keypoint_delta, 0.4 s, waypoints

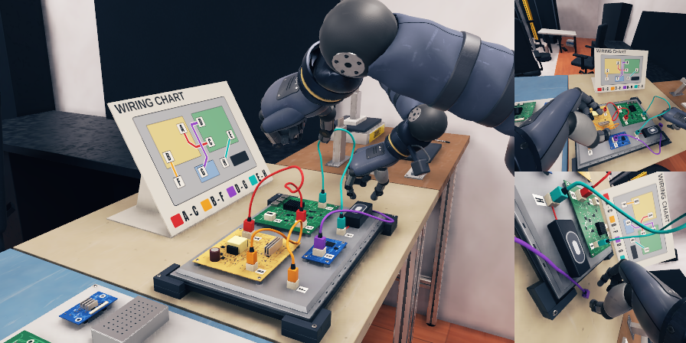R 236 372 982, 7 90 44, -99 0 15, 17, tips 15 24 125, 15 69 126, 7 43 74, -10 40 66, -21 40 59. L 69 150 636, 32 73 60, 89 -1 -46, 17, tips 15 -24 124, 15 -70 125, 7 -43 74, -10 -40 66, -21 -39 60. Camera 425, 0 31 95, 100 0 0

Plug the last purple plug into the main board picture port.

R500532507505502497496502498t501500500i501500500m500500500r500500500l500500500 L500500500496500503504500498t500500500i500500500m500500500r500500500l500500501
